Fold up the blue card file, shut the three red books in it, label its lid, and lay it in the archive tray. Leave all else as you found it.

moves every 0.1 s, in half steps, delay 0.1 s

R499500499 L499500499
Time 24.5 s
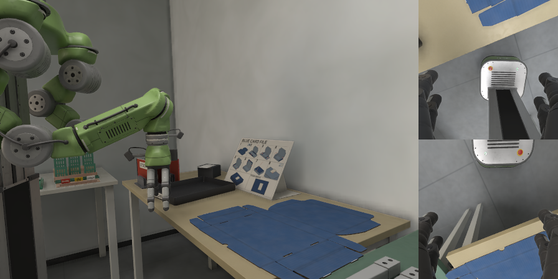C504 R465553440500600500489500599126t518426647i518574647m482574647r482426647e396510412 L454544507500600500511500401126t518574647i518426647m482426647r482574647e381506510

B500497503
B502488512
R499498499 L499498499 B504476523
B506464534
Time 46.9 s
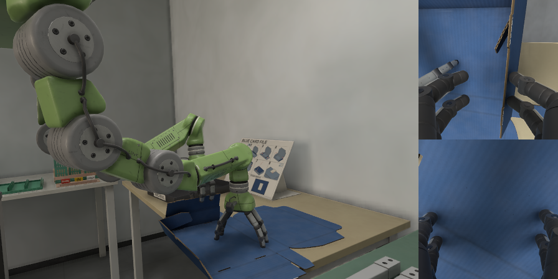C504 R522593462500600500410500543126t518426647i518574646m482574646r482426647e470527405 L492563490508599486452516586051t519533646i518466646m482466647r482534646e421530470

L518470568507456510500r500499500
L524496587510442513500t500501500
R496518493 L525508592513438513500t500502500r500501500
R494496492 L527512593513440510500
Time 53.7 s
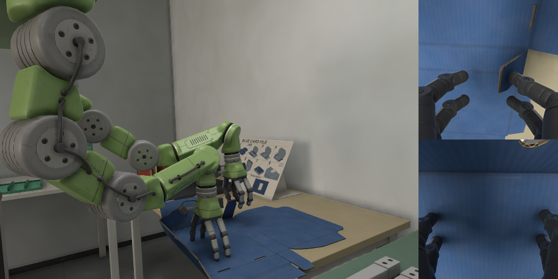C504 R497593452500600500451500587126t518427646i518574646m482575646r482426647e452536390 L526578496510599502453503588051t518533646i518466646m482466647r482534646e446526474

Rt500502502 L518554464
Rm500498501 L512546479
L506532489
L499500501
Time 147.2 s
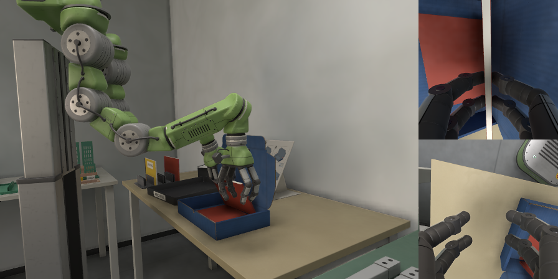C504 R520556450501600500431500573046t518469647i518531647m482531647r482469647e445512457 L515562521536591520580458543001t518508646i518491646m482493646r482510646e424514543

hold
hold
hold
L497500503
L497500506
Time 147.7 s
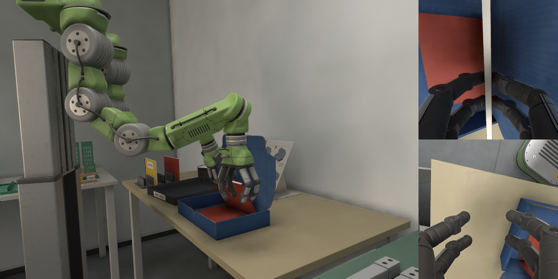C504 R520556450501600500431500573046t518469647i518531647m482531647r482469647e445512457 L515562521537591520580458543001t518508646i518491646m482493646r482510646e424514543

hold
hold
hold
L487506496t500483491i500524487m500524487r500475486
L477514492t500498499i500503499m500503499r500497499
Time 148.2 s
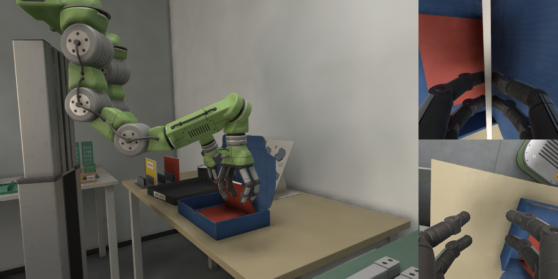C504 R520556450501600500431500573046t518469647i518531647m482531647r482469647e445512457 L515562521537591520580458543001t518508646i518491646m482493646r482510646e423514544

L473518490t500501500i500499500m500499500r500501500
L474520489499498499500t500501500i500499500m500499500r500501500
L476524490t500502500i500499500m500499500r500502500
L477524489499500501500t500502500i500499499m500500499r500502500
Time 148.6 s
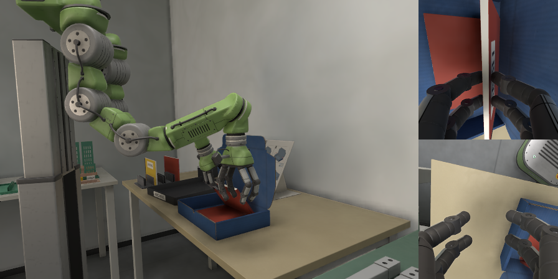C504 R520556450501600500431500573046t518469647i518531647m482531647r482469647e445512457 L510567519537591520580458543007t518511646i518488647m482489647r482512646e419516544

L479524490t500508500i500492500m500491499r500508500
L480528492497500503500t500516499i500485499m500484498r500513500
L483530492497500503500t500519500i500481500m500476498r500517500
L484530493499500504500t500516500i500484500m500475497r500516500
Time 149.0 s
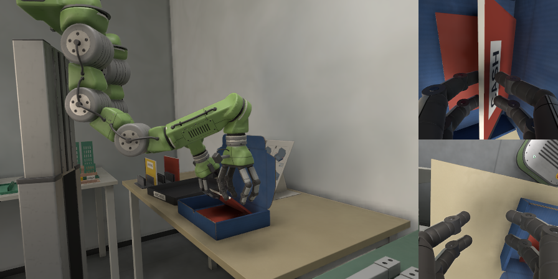C504 R520556450501600500431500573046t518469647i518531647m482531647r482469647e445512457 L506573516536591519580460544028t518522646i518479646m482479646r482521646e417518545

L487532496497500506500t500508501i500487500m500483499
L490534496494500506500i500492500m500496501
L491538497496500507500i500495500m500504502
L494538500494500509500i500499500
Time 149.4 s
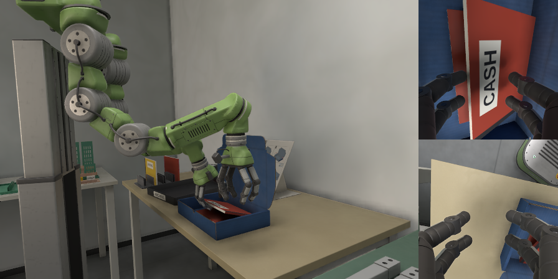C504 R520556450501600500431500573046t518469647i518531647m482531647r482469647e445512457 L503580515532593517582464545055t518534647i518463646m482461645r482533646e418518544

L496540501493500510500i500503500m500504501
L497538500493500510500
L486524495
L473504493m500501500
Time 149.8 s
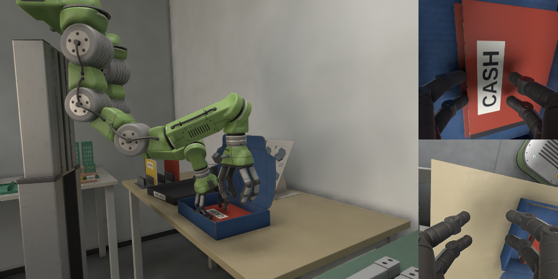C504 R520556450501600500431500573046t518469647i518531647m482531647r482469647e445512457 L503588514525596513584472546052t518534647i518466646m482466646r482534646e420519544

L473466502
L483426523500500500500i500498501m500497501
L485424561499500501500m500499500
L480446598499500504500
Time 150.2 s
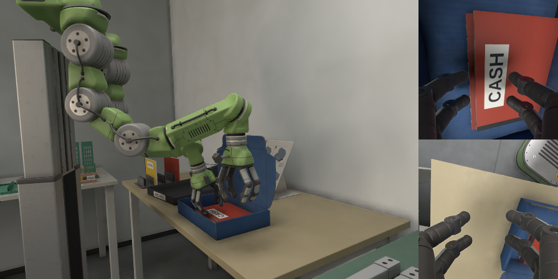C504 R520556450501600500431500573046t518469647i518531647m482531647r482469647e445512457 L499579517525596513584472546052t518534647i518466647m482466647r482534646e414518548

L476460616497498506500
L478464621499498504500
L477464618499498504500
L477464618500498506500
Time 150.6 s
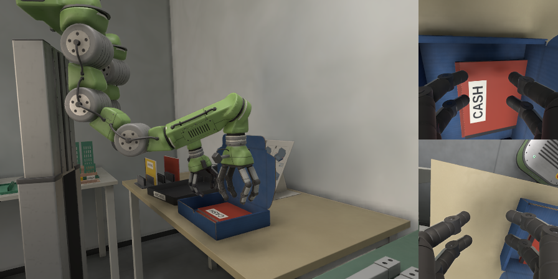C504 R520556450501600500431500573046t518469647i518531647m482531647r482469647e445512457 L494571541522597510585476547052t518534647i518466647m482466646r482534646e406518555

L476464619500498506500
L476464619
L476464619499498504500e494482509
Re500496500 L476464619500498506500e506478508
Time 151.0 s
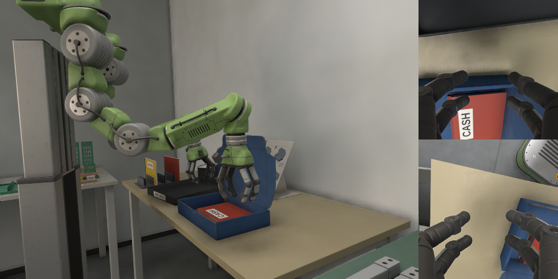C504 R520556450501600500431500573046t518469647i518531647m482531647r482469647e445512457 L489562569518598508585480549052t518534647i518466647m482466646r482534646e402515557

L476464619500500506500
L477466618499500504500
L477466618499498504500
L475466618500498506500
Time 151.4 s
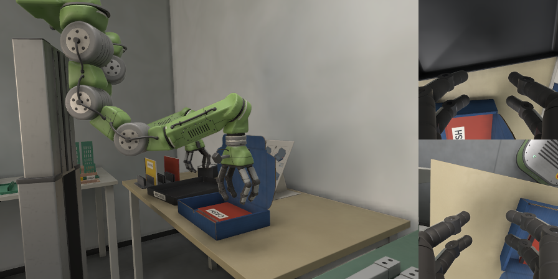C504 R520556450501600500431500573046t518469647i518531647m482531647r482469647e445511457 L485556591515599507585484549052t518534647i518466647m482466646r482534646e406512561

L466472615500498506500
L459480611
L450488605499498504500
L445492603500498506500
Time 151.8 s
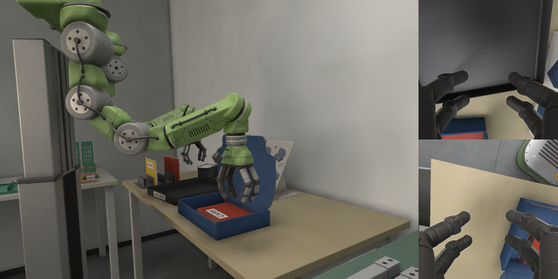C504 R520556450501600500431500573046t518469647i518531647m482531647r482469647e445511457 L477551616512599505585487551052t518534647i518466647m482466646r482534646e411508568

L443496601500498506500
L445496600
L445496600499498504500
L443496601500498506500
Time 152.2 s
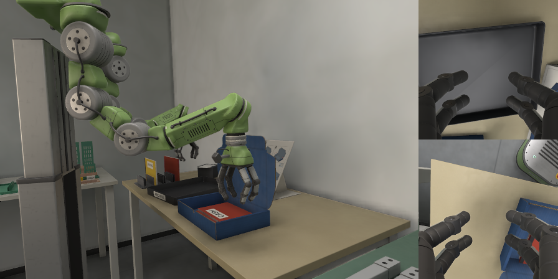C504 R520556450501600500431500573046t518469647i518531647m482531647r482469647e445511457 L464551640508600503585491552052t518534647i518466647m482466646r482534646e413505578

L445496600500500506500
L445496600499500504500
L445494600499498504500
L445494600500498506500
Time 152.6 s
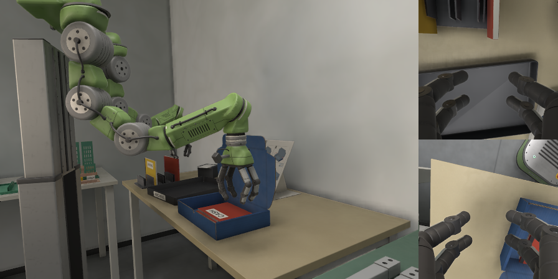C504 R520556450501600500431500573046t518469647i518531647m482531647r482469647e445511457 L452550663505600501585495553052t518534647i518466647m482466646r482534646e415499594

L445496600
L446496598500498503500
L446494598499498504500
L450494591
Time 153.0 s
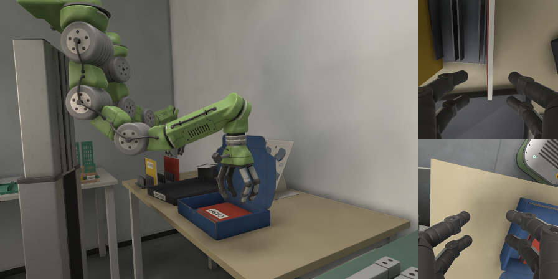C504 R520556450501600500431500573046t518469647i518531647m482531647r482469647e445511457 L442550682502600499584499554052t518534647i518466647m482466646r482534646e415491612

L470494554503500503500
L489496517
hold
hold
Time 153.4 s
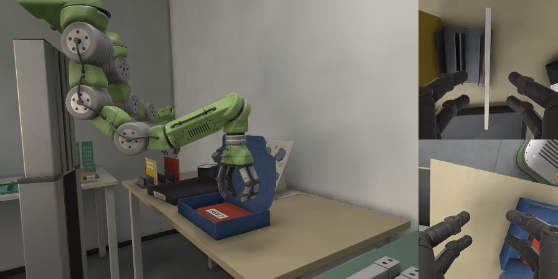C504 R520556451501600500431501573046t518469647i518531647m482531647r482469647e445511457 L436550692500600499584500554052t518534647i518466647m482466646r482534646e415487618

hold
hold
L499498499
L499498496
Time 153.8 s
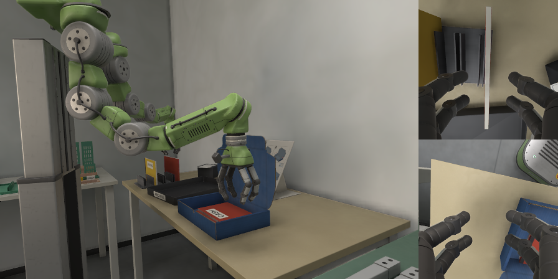C504 R520556450501600500431500573046t518469647i518531647m482531647r482469647e445511457 L437550692500600500584500554052t518534647i518466647m482466646r482534646e415487618

hold
hold
hold
L500498497
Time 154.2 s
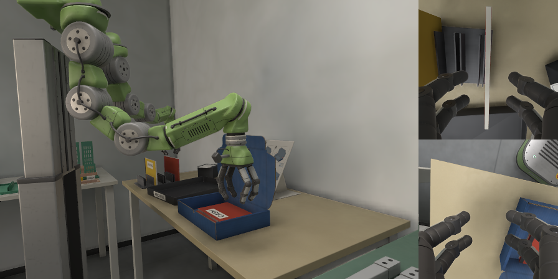C504 R520556450501600500431500573046t518469647i518531647m482531647r482469647e445511457 L437550692500600500584500554052t518534647i518466647m482466646r482534646e415487617

L499500499500498500500t500494500i500505500m500505500r500495500
L496504499
L496508499500498500500t500494500i500505500
L497510497t500494500i500506500m500505500r500495500
